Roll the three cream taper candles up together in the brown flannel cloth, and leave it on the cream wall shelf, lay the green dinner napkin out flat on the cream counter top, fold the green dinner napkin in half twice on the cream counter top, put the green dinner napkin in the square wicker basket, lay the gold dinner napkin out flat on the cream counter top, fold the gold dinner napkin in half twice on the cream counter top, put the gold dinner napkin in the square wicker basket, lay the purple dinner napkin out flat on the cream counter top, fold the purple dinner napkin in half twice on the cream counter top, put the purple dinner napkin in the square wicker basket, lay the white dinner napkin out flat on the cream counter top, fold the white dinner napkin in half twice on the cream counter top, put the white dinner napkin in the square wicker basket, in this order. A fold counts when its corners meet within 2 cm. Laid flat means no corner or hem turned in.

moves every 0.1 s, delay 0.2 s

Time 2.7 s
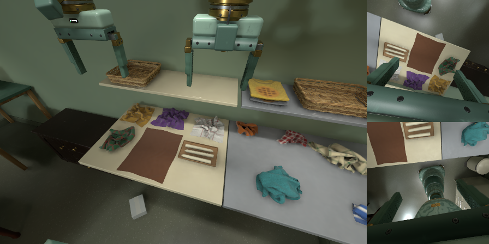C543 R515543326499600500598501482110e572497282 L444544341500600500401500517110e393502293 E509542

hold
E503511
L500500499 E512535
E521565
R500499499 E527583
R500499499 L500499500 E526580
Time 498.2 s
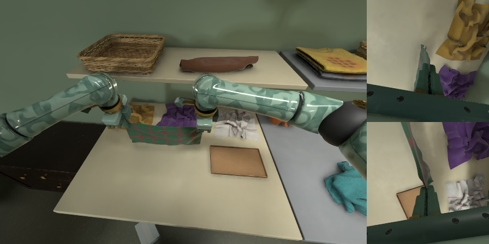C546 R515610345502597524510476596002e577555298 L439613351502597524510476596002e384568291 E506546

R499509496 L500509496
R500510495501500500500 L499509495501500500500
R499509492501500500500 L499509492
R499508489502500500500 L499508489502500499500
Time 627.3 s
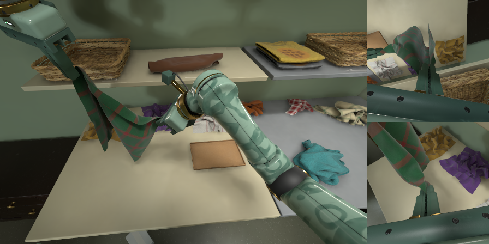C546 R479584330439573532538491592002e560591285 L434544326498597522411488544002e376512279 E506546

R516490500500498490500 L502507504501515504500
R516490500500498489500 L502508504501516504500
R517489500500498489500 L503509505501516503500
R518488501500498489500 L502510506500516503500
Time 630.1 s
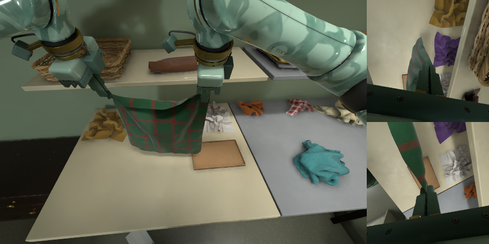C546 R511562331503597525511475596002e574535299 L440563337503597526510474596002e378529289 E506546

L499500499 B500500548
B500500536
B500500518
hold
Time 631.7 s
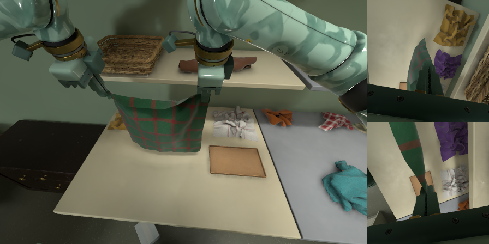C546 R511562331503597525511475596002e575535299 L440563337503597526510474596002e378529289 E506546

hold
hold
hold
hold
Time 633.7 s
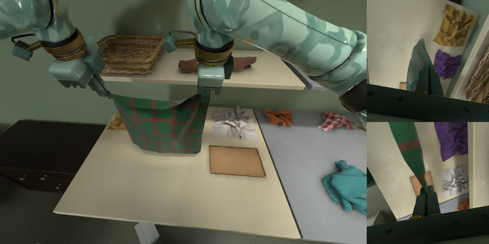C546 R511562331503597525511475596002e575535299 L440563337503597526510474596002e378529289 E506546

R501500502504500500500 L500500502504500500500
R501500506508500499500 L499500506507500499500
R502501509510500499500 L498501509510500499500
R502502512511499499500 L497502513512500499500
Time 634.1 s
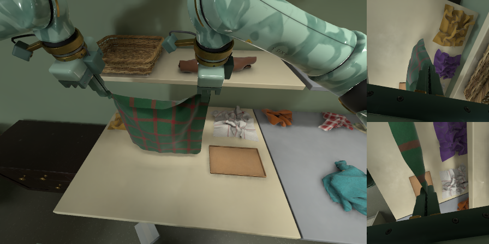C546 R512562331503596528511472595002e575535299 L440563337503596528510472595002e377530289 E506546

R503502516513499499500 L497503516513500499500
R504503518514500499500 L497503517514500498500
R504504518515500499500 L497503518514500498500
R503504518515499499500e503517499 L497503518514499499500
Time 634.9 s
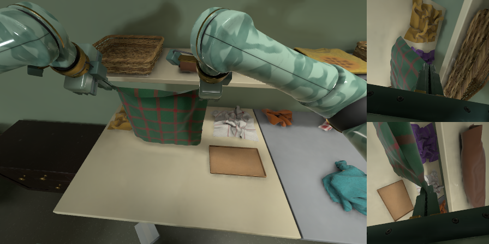C546 R514565344506579561508439579002e577547299 L438566350506579561508439579002e373539285 E506546

R501509514512500499500 L501509514512500499500
R501510514512500499500 L501510514512500499500
R501511513511500499500 L501511513511500499500
R501511511511500500500 L501511511511500499500
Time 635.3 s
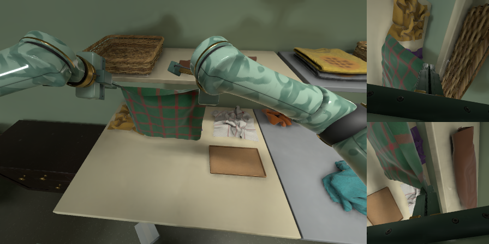C546 R515568351508566574507425566002e577557297 L438569357507567574507425566002e372544283 E506546

R501510508510500500500 L501510509510500499500
R501509505508500499500 L501509505508500499500
R500508501 L500508501
R500508498500500500500 L500508497
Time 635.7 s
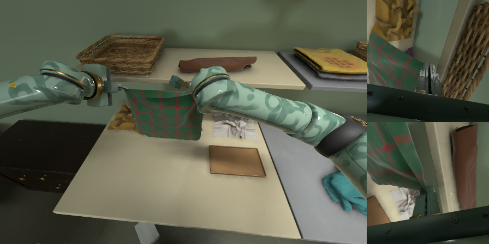C546 R516573356509554584506416554002e579563295 L439574362508554584505416554002e371549282 E506546

R500507495498500501500 L500507495499500500500
R500506493 L500506493498500500500
R500506492498500500500 L499507492497500500500
R499508491497500500500 L499508491497500500500
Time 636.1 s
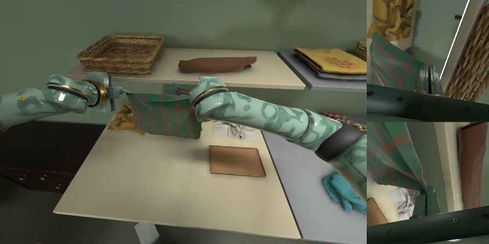C546 R516577356509552585505415552002e579566294 L439578362509552585505414551002e371551282 E506546

R499509489495500500500 L499509490496500501500
R499510488494500501500 L499511488494500501500
R499512485493500501500 L499512485492500501500
R499514483491500500500 L498513483491500501500
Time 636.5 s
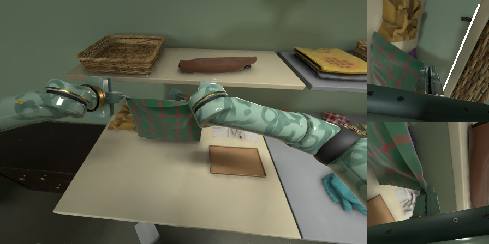C546 R515581352508556582506417556002e579568294 L439581358508556583505417555002e370551280 E506546

R498514481490500500500 L498514482491500501500
R498514481491500501500 L498515481491500501500
R499515481491500501500 L499516480490500501500
R499516480490500501500 L499516479490500501500
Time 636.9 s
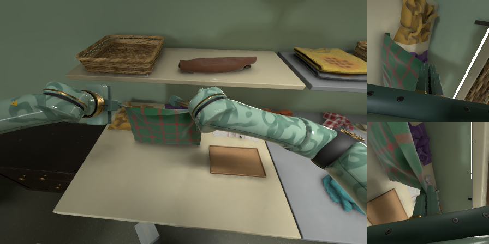C546 R514586345508566575507425566002e578570293 L438587351507566575507425565002e369551279 E506546

R498516480490500501500 L499516480490500500500
R498517480491500500500 L498517480491500501500
R499518480491500500500 L498518480491500501500
R499519479490500501500 L498519480490500501500
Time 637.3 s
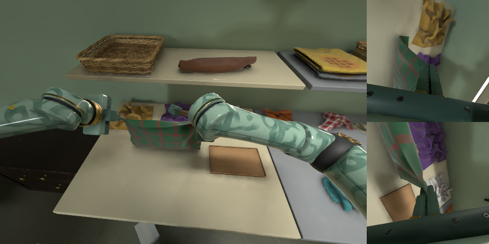C546 R514593337506576565508435575002e578572292 L437594343507576565507435575002e368551277 E506546

R499520479490500501500 L498520479490500501500
R498520479490500501500e500508496 L498520479490500501500
R498520478490500501500e499509495 L498520479490500501500
R498520478490500500500e500508496 L499520479491500501500
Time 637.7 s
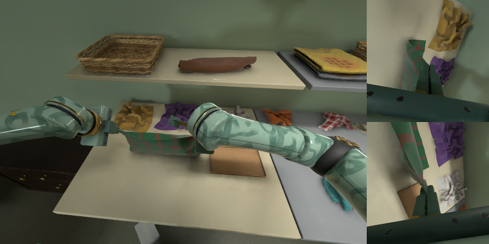C546 R513602328505584554508446584002e579574291 L436602334505584554508446584002e367552276 E506546

R499519479491500500500 L499520478491500501500
R498519479491500501500 L498519479491500501500
R498520478491500501500 L498520479491500501500
R499520478492500501500 L498520478492500500500
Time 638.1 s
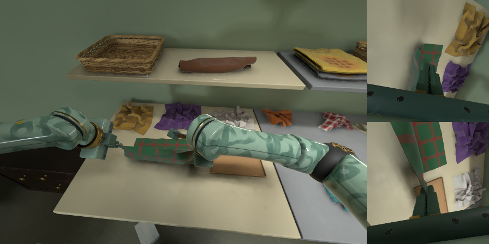C546 R512610319504591542509458590002e579578289 L435611325504591542509458590002e367553275 E506546

R499520478492500501500 L498520477492500500500e499501497
R498520477492500501500 L498520477492500501500
R498520477493500500500 L499520478493500501500
R498519478493500500500e499515490 L499521478493500501500
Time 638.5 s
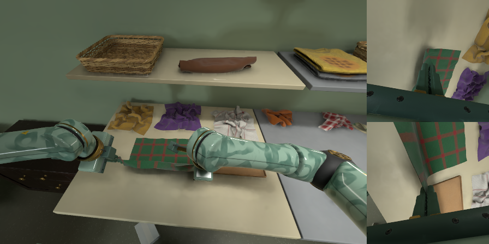C546 R511619309503595530510470595002e579583286 L434620315503595530509470595002e366555273 E506546

R498519478493500501500 L498519479493500500500
R498518479493500501500 L498518479493500500500
R499516481493500500500 L498516480493500501500
R499514483494500500500 L499514483494500501500
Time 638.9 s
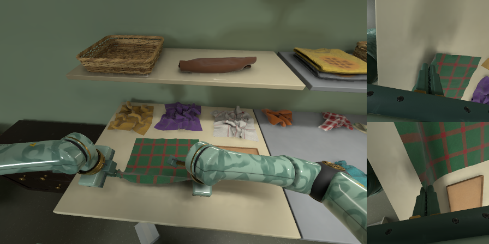C546 R510628300502598520510480597002e579589282 L433629306502598520510480597002e366557273 E506546

R498513483495500501500 L499513484495500500500
R499512484496500501500 L499512484496500500500
R499511484497500500500 L498511484497500500500
R499510485498500500500 L499511485498500500500
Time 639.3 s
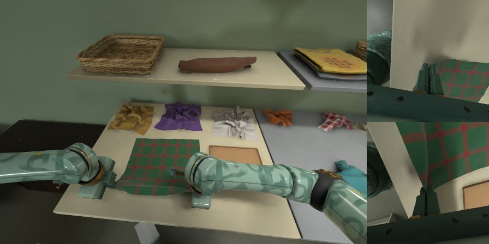C546 R509635292501599511510489599002e579593279 L433636298501599511510489599002e366559272 E506546

R499509487498500500500 L499510487498500501500
R499508489498500500500 L499507488497500501500
R499506491498500501500 L500505491
R499503494498500501500 L500504494498500500500
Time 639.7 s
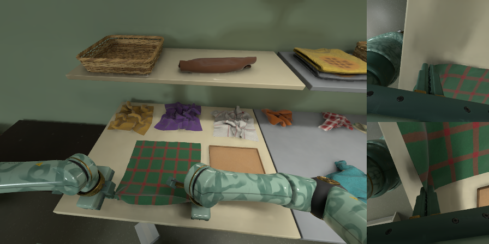C546 R509640286501600508510492599002e579596276 L432641292501600508510492599002e366561271 E506546

R500501497
hold
hold
hold
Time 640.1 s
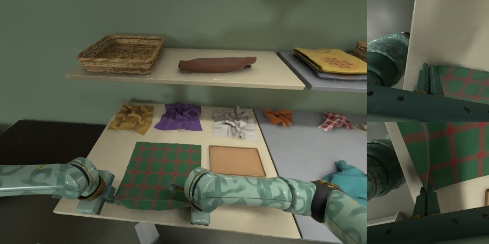C546 R508641283500600505510495599002e579597275 L432642290500600505510495599002e366562270 E506546

R500502499e499504496 L500502498
R500505497 L500505497
R500508495 L499507496
R500509495 L499508495
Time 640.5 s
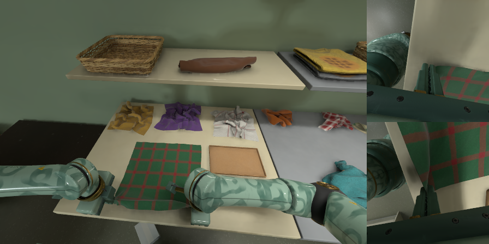C546 R508642283500600505510495599002e579598274 L432643289500600505510495599002e366562270 E506546

R500508496 L500508495
R500505496500500500510 L500506496500500500510
R500502497
R500500498500500500513 L500500499500500500512
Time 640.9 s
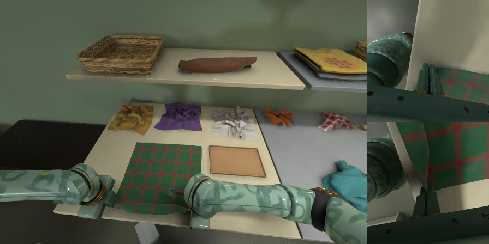C546 R508646281500600505510495599002e579600271 L431647287500600505510495599003e367563270 E506546

R500499499 L500499499
R500498499500500500512 L500498498500500500512
R500498499
R500497499 L500497499
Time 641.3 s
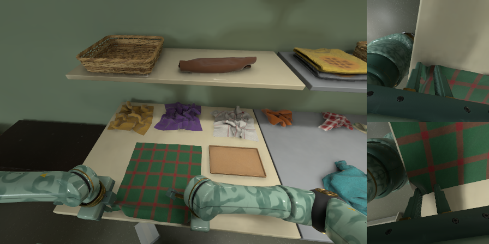C546 R508646280500600505510495599036e579600271 L431647287500600505510495599035e367564270 E506546

R500493499499500500500 L500493499
R500489499499500500504 L500489499499500500504
R500485499499500500500 L500484499
R500482499498500500500 L500482499498500500500
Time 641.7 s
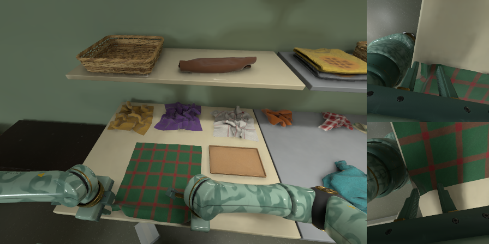C546 R508644280500600505510495599040e579600272 L431645286500600505510495599040e366563269 E506546

R500484499 L500484499
R500488500498500500500 L500488500
R500493503 L500493503499500500500
R501497507e500500501 L501497507499500500503
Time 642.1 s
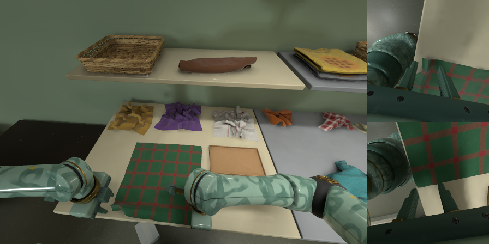C546 R508637280500600503510497599040e579595277 L431638286500600503510497600040e365560269 E506546

R501499514e500501499 L502499514
R502499520e500499501 L502499520
R502499525499500500500e500497502 L502499525499500500500
R502500528 L502499528
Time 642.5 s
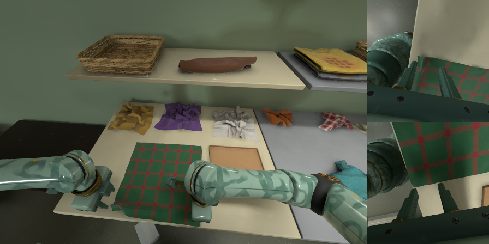C546 R508636284500600501510499599040e579594278 L432636291500600502510498600043e366559270 E506546

R502499531 L503498531
R503499532 L503499532
R503499531 L503499532
R503500529e495499503 L503499529500500500500e510499516
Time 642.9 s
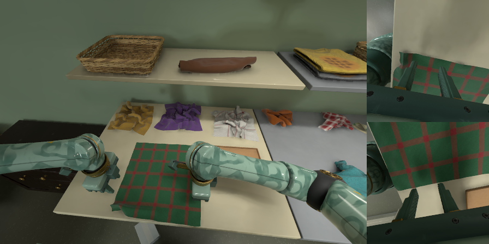C546 R510635297500600500510500599040e579592279 L433636303500600500510500600043e369560276 E506546

R502499526500500500500e494500502 L503498526
R502499522 L502499522
R501499516 L501499516
R501500510 L501499510
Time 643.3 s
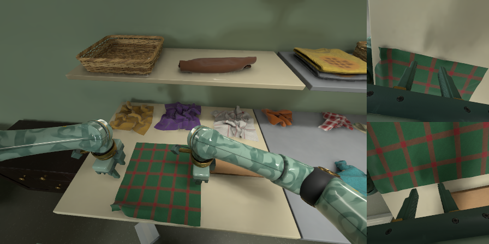C546 R511635309500600499510501599040e576591281 L434636315500600500510500600043e373560282 E506546

L501500505
L500500501
R500499500
hold
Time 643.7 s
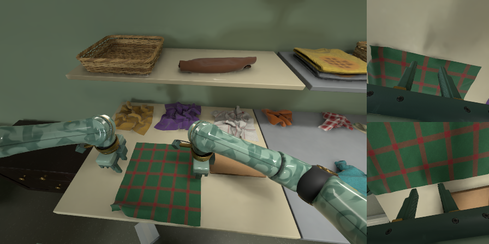C546 R511635313500600500510500599040e575591282 L435636320500600500510500600043e375560285 E506546

hold
hold
R500503500 L501502499
R501506499 L501506498
R501511499500499500500 L501511497
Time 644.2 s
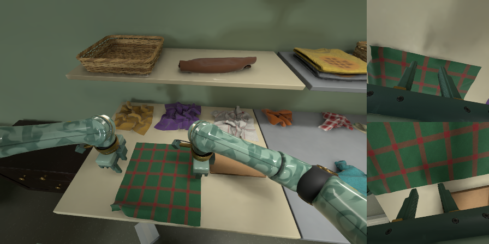C546 R511635313500600500510500599040e575591282 L435636319500600500510500600043e375560285 E506546

R501514499 L502514497500499500500
R501517498 L502517496
R502517499 L501517497
R501516499500499500500 L501516497
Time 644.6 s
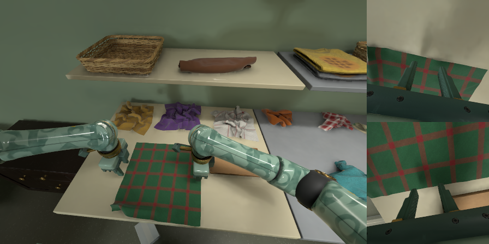C546 R512641313500600500509500600040e575593280 L435641318500600500509500600043e376563285 E506546

R501514499 L501513498500499500500
R501511499 L501511499
R500509500 L501509500
R500507500 L500507499
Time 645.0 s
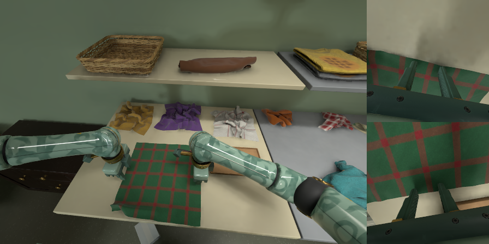C546 R512648313500600500508500600040e574597277 L436648317500600500508500600043e377566285 E506546

R500505499 L500504499
L500502500
L500501500500500500497
hold
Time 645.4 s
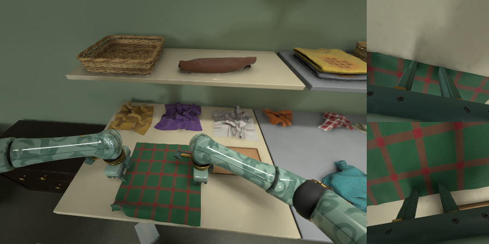C546 R512650313500600500508500600040e574598276 L436651317500600500508500600043e378568285 E506546

hold
R500501500500500500494 L500501500500500500495
hold
hold
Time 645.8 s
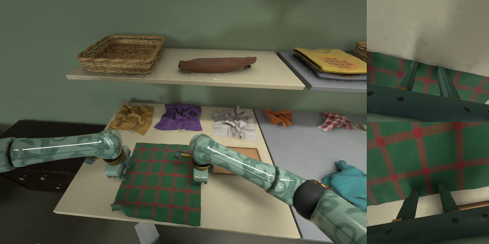C546 R512650313500600500508500600040e574598276 L436651317500600500508500600035e378568285 E506546

hold
R500501500500500500495 L500501500501500500494
hold
hold
R500501499500500500494 L500501500500500500495
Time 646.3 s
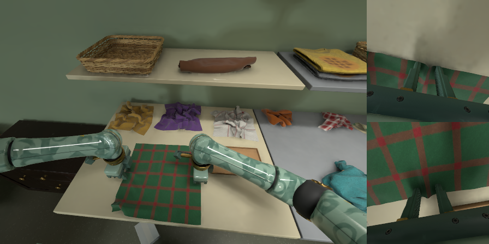C546 R512650313500600500508500600030e574598276 L436651317500600500508500600029e378568285 E506546

hold
hold
R500501500500500500494 L500501500500501500494
hold
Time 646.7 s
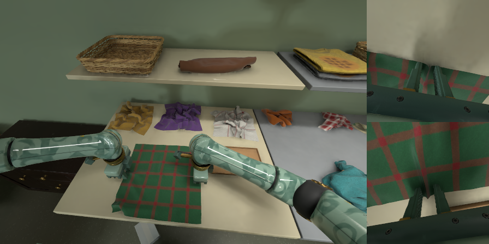C546 R512650313500600500508500600024e574598276 L436651317500600500508500600024e378568285 E506546

hold
R500501500500500500495 L500501500500500500494
hold
R500501500500500500496 L500501500500500500496
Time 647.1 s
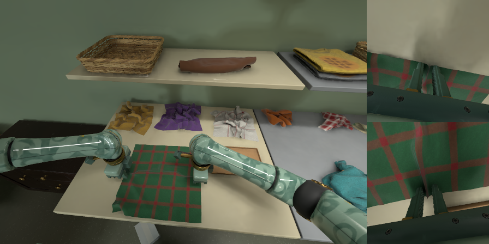C546 R512650313500600500508500600018e574598276 L436651317500600500508500600018e378568285 E506546

hold
R500501500500500500495 L500501500500500500495
hold
hold
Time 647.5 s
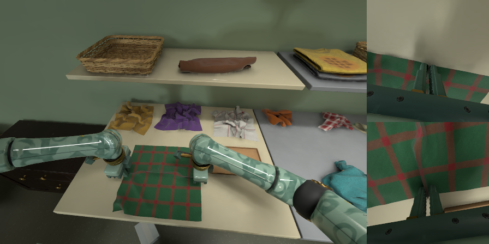C546 R512650313500600500509500600008e574598276 L436651317500600500508500600007e378568285 E506546

hold
R500498500 L500499500
R501496500 L500496500
R501491500 L499491500
R501487499e501497503 L499487500
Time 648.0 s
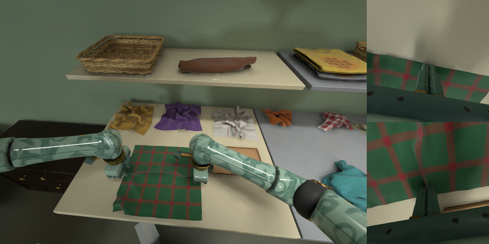C546 R512650313500600500508500600002e574598276 L436650317500600499508501600002e378567285 E506546

R501484499e502496504 L499485500
R501483500 L499483500
R501482500 L499482501
R501482500 L499482501500500500500
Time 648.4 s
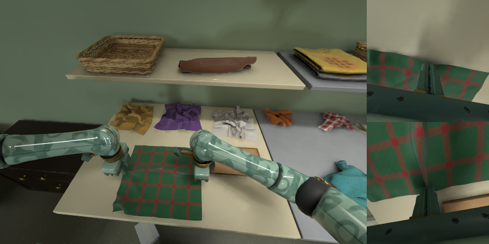C546 R513644313500600501509500600002e575596277 L435645317500600500508500600002e377565285 E506546

R500481500 L499481501501500500500
R500480501501500500500 L500480502502500500500
R500478504502500500500 L500478504502500500500
R500477505502500500500 L500476506502500500500
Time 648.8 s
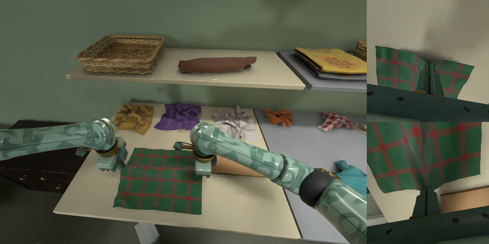C546 R513636313500600501509499600002e577592281 L435637318500600501508499600002e375561284 E506546

R500475506502501499500 L500475508502501500500
R501475507503501499500e500485510 L500475508503501500500
R501476508503500500500 L500475509503500500500
R500477509503500500500 L501477510503500500500
